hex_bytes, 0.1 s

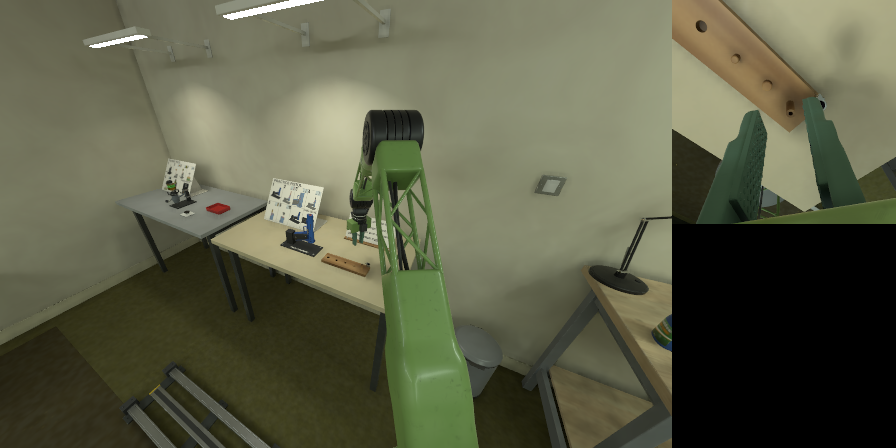R 107 626 917, 0 100 0, 86 0 51, 29. Base. Head -14 29. Camera 761, 0 49 87, 100 0 0

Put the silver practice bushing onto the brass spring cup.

74D8558C67F77FB747B7C800800800800800
